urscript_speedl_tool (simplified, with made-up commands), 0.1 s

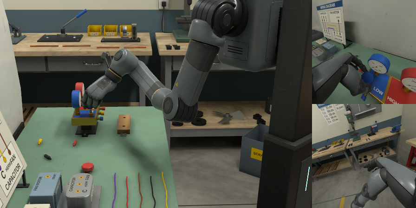R 447 383 1765, -74 64 18, 33 12 94, 96, tips 17 -13 122, 29 106 123, 6 107 125, -18 107 121. L -248 542 1433, -32 88 35, 57 -11 81, 21, tips 18 -17 124, 25 -63 125, 6 -45 63, -14 -42 57. Base. Camera 671, 0 35 94, 100 0 0

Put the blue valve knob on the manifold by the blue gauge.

right: speedl(in_tool([0.000, 0.000, 0.000, 0.00, 0.00, 0.00]), a=5)
right: rq_move(0)
right: set_thumb([0.000, 0.000, 0.000])
right: set_index([0.000, 0.000, 0.000])
right: set_middle([0.000, 0.000, 0.000])
right: set_ring([0.000, 0.000, 0.000])
left: speedl(in_tool([-0.010, -0.002, 0.008, -0.11, 0.26, -0.04]), a=5)
left: rq_move(239)
left: set_thumb([0.000, 0.000, 0.000])
left: set_index([0.000, 0.000, 0.000])
left: set_middle([0.000, 0.000, 0.000])
left: set_ring([0.000, 0.000, 0.000])
set_base([0.000, 0.000, 0.00])
